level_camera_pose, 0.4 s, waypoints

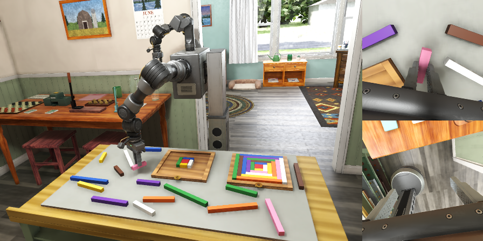R -209 313 2125, 0 100 0, 27 0 96, 110. L -270 640 1144, 0 100 -1, -62 1 79, 18. Base. Camera 711, -3 35 94, 100 8 0
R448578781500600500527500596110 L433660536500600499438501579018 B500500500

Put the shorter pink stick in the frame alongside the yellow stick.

L459659535500600500479500598011
